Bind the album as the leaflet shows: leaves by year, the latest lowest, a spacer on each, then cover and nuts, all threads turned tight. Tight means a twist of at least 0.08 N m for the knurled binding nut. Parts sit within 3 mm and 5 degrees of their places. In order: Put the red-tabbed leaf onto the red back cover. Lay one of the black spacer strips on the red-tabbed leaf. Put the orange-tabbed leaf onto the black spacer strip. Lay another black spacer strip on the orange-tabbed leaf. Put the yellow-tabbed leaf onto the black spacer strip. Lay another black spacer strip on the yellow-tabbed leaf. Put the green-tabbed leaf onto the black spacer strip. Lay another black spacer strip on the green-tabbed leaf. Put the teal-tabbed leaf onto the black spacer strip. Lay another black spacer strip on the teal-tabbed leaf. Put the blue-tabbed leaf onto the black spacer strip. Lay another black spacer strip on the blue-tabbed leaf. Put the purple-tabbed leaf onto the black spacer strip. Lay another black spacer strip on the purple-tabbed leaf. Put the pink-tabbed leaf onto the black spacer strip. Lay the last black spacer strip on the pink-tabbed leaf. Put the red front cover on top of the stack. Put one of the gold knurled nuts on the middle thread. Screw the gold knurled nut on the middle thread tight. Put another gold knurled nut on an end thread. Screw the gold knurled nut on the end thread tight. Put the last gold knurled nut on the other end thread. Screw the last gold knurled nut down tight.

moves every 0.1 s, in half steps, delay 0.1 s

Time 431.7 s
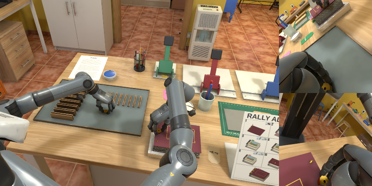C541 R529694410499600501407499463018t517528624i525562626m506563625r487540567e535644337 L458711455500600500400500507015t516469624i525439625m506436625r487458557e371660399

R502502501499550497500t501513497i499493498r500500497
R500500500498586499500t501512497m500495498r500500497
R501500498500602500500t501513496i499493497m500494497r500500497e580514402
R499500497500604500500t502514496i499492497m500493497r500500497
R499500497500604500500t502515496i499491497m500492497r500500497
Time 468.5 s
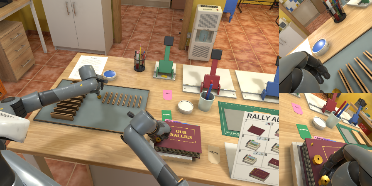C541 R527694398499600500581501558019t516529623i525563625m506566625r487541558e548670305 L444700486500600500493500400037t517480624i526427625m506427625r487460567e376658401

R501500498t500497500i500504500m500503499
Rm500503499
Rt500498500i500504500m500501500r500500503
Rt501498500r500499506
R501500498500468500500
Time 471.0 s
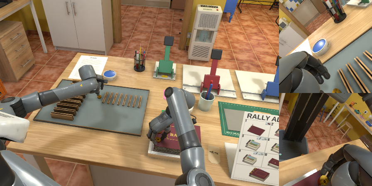C541 R528694397500600500407500463019t516528624i525564624m506563625r487540567e546651323 L444700485500600500493500400037t517480624i526427625m506427625r487460567e376658401

R499500497500602500500r500500497e548514407
R499500497500612500500t501514496i499491497m500494497r500500497
R498502499500612500500r500500497
R498500499500612500500r500500497
R498500499500610500500r500500497
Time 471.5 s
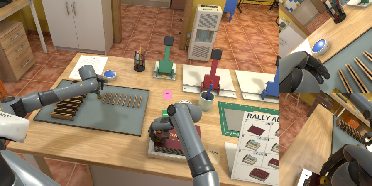C541 R528694397501600499412501548016t516530623i525562624m506562624r487540562e556654301 L445700485500600500493500400037t517480624i526427625m506427625r487460567e376658401

R498502499500604500500e507516443
R496502500503602499500t502513496m500494498r500501497e490552468
R497502501501606498500e480564490
R497500501500612500500
R497500501501612498500i499492498r500501499
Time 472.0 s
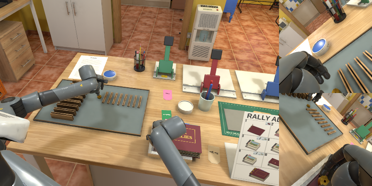C541 R528694397500600499492501600016t516530623i525562624m506562624r487541558e556662289 L445700485500600500493500400037t517480624i526427625m506427625r487460567e376658401

R496500503501610498500t501507498i500495499m500497499
R496500503499612497500t500501500i500499500m500499500r500500501
R497500501499590497500t500499500i500501500m500501500r500499501
R497500501499546497500t500499500i500502500m500502500
Rt501498500i500502500
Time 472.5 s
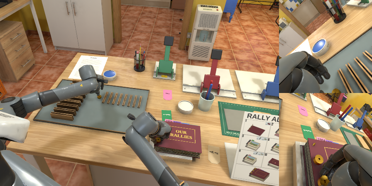C541 R528694398500600500578500562019t515528623i525563625m506563625r487541558e548671304 L445700486500600500493500400037t517480624i526427625m506427625r487460567e376658401

Rt501498500i500503500m500502500
R498500499500500500500t500497500i500503500m500504500
Rt500498500
Ri500503500m500503500r500500501
R500500500500480500500r500499504
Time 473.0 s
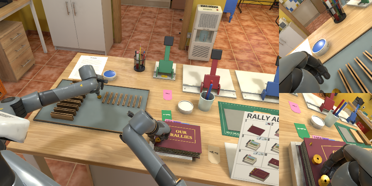C541 R527694398500600500582500557026t516525623i525567625m506568625r487541558e547672305 L445700486500600500493500400037t517480624i526427625m506427625r487460567e376658401

R501500498500436500500t501499500m500501500r500499506
R500500496499402502500r500500506e543468425
R501500494501390503500r500500504
R502500496501388503500
R501500498502388501500r500500501
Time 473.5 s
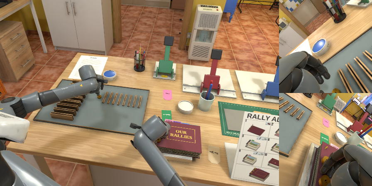C541 R527694397500600499533501594029t517524623i526570625m506570625r487540565e554666293 L445700485500600500493500400037t517480624i526427625m506427625r487460567e376658401

R501500498501390503500
R503498499501392503500
R504498502501394503500m500501500
R502498501501392503500r500500501
R500498500501390503500
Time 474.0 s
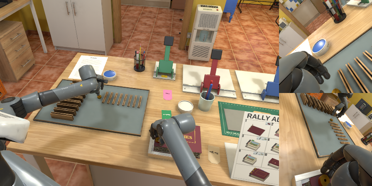C541 R528694397502600499437502578029t517524623i526570625m506570624r487540566e557658293 L445700485500600500493500400037t517480624i526427625m506427625r487460567e376658401

R502496501501388503500
R502496501499388502500t500503501i500495500m500496500
R500498500499386502500m500495500
R500500500497406501500t500504500i499494500m500495500e459466585
R500498500498448499500t500505500i499494500m500495500
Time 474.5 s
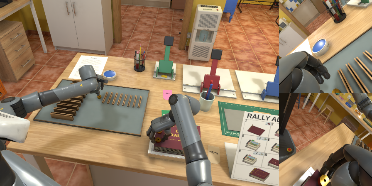C541 R528694397500600501401500485024t517526624i525566625m506567624r487540567e549655317 L445700486500600500493500400037t517480624i526427625m506427625r487460567e376658401

Rt500505500i499494500m500495500
Rt500499500i500499499m500498500
Rt500505498i500496498m500498499r500500499
R500500500498518499500t501512497i499493498m500496498r500500497
R500500500498560499500t502517495i499491497m500493496
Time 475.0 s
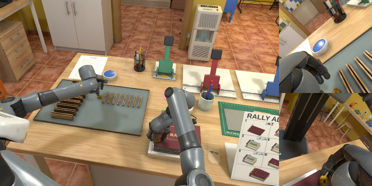C541 R528694397500600501407500463018t517528624i525563625m506564625r487540567e546652322 L444700485500600500493500400037t517480624i526427625m506427625r487460567e376658401

R499500497500596500500t502515496m500493497r500500497
R499500497500608500500t502515495i499491497m500492497r500500497e546514402
R499500497500610500500r500500497
R498500499500612500500t502515496r500500497
R498500499500610500500
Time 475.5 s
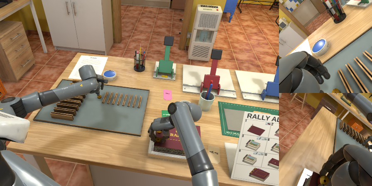C541 R528694397501600499409501542016t516530623i525562624m506563624r487540562e555655303 L445700485500600500493500400037t517480624i526427625m506427625r487460567e376658401

R496500498501608498500r500501497e511508434
R496502500501606498500e498532456
R497500501502606501500
R497500501500606500500r500501498
R497500501501610498500
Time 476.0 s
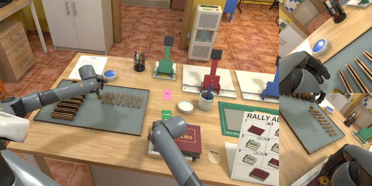C541 R528694397500600499487501599016t516530623i525561624m506563624r487541558e557659288 L445700486500600500493500400037t517480624i526427625m506427625r487460567e376658401

R497500501501610498500t502511497i500494499m500494498r500501499
R497500501499610497500t501503499i500498499m500498499r500500501
R497500501499600497500t500499500i500501500m500501500r500499501
R497500501499560497500t500499500m500501500r500499501
R497500501499522497500t500498500i500502500m500502500
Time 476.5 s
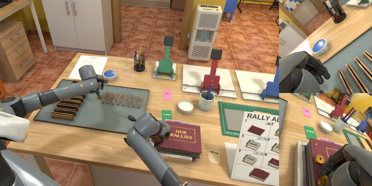C541 R527694398499600500576501565018t516529623i525563625m506565625r487542557e550669303 L445700486500600500493500400037t517480624i526427625m506427625r487460567e376658401

R498500499t500497500i500502500m500502500
Rt500495500i501507500m500505500r500500502
Rr500499505
Rt501497500m500502500r500499506
R500500500500490500500t501499500i500501500r500500506
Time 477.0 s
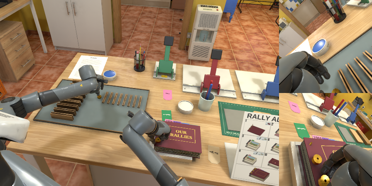C541 R527694398500600500582500557028t516524623i526569625m506570625r487541560e548669305 L445700485500600500493500400037t517480624i526427625m506427625r487460567e376658401

R501500498499450502500r500500504
R502500496499410502500
R503500495502392501500r500500501e539464419
R500500496502388501500
R499500497501392503500
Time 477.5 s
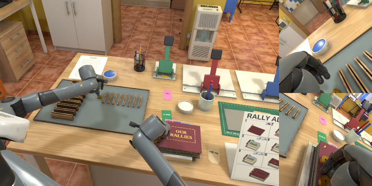C541 R527694397501600499539501592030t517523623i526570625m506570625r487540566e554665294 L445700485500600500493500400037t517480624i526427625m506427625r487460567e376658401

R501500498501394503500
R503498499501394503500
R504498502501394503500
R502498501501392503500
R500498500501390503500
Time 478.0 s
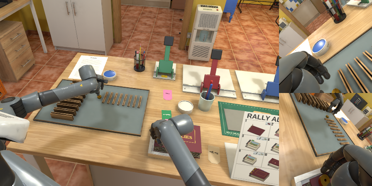C541 R528694397502600499444502583030t517523623i526570625m506570625r487540566e558656291 L445700485500600500493500400037t517480624i526427625m506427625r487460567e376658401

R500496500500388504500
R502496501501386503500t500502500i500498500m500497500
R501498503499388502500t500505500i500495500m500495500
R499500502499394502500i500495500m500494500e453472595
R500498500500430500500t500504500i499495500m500494500
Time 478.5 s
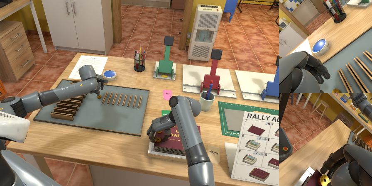C541 R529694397500600501400500494026t517525623i525568625m506567625r487540566e550654315 L445700486500600500493500400037t517480624i526427625m506427625r487460567e376658401

R500498500498472499500t500504500i499495500m500494500
Rt500504500i500499500m500494500
Rt500503499i500498499m500498499
R501500498500506500500t501509497i500495498m500496497r500500498
R501500498500542500500t502514496i499492498m500493496r500500497 L500510500
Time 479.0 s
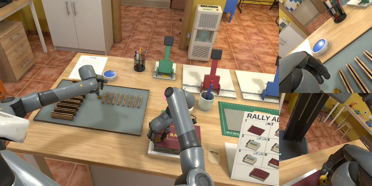C541 R528694397500600500407500463018t517529624i525564625m506562626r487540566e546651323 L444700485500600500493500400037t517480624i526427625m506427625r487460567e376658401

R499500497499584497500t502512496m500494497e543510425 L499520497
R499498497499606497500t502513497r500500497 L500534496
R499500497500610500500t502514496i499492497m500493497r500500497 L499544497
R496500498502612501500 L498544499
R496500498502612501500r500500497 L498530499t500497500i500503500m500503500
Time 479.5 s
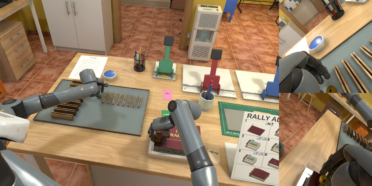C541 R528694397502600500406502534016t517530623i525563625m506562624r487540562e555654305 L444707485500600500493500400037t517480624i526427625m506427625r487460567e376661400

R496500498502608501500 L499514497t500494500i499506500m500505500
R496500500500602500500e502522452 L499506497m500505500
R496500500500602500500r500501498e487558473 Lt500495500i499506500m500506500
R496500500500608500500 Lt500495500i499506500m500506500
R495500502501612498500 Lt500495500i499506500m500506500
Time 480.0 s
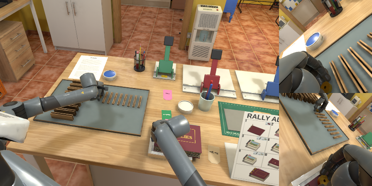C541 R528694397501600499478501598016t517530623i525563624m506562624r487541558e557659289 L444711485500600500493500400026t517475624i525433625m506432625r487460567e376663400

R495500502501612498500t502512496i499493498m500494497r500501499 Lt500494500i499507500m500506500
R496498503501612498500t501505499i500497499m500497499 Lt500498499i499507499m500503499
R496498503499610497500t500499500i500501500m500500501r500500501 Lt501493498i500503498
R496498503499578497500t500499500i500501500m500501500r500499501 Lt501487497i500504498m500504498r500500497
R496498503499534497500t500499500i500502500m500502500 Lt502481495i500505498m500507497
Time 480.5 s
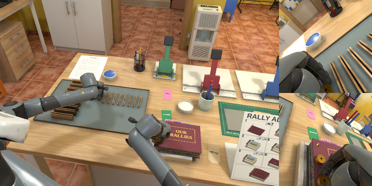C541 R528694397499600500573501569018t516529623i525564624m506563625r487542557e550669302 L444711485500600500493500400018t516473624i525441625m506438625r487460567e376663400

R497500501t500498500i500502500m500502499 Li500506498r500500497
Rt500497500i500504500m500503499 Li499508498m500509497r500500497
Rt501496500m500506499r500499504 Lt501485496i499507498r500500497
R500500500500500500500m500505500r500499506 Lr500500497
R500500500500486500500i500501500m500502500r500499506 Lt501484495m500509496r500500497
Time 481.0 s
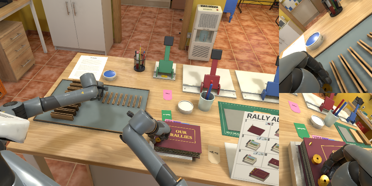C541 R527694398500600499582500557026t516525623i525569624m506568624r487541559e548670306 L444711485500600500493500400015t517470624i525441625m506438625r487460562e376663400

R500500500499444502500r500500505
R499500497499408502500 Lr500499498
R500500496502392501500e538466423 Lr500499498
R502500496502390501500
R501500498501388503500 Lt501489497i500505498m500507497r500499499
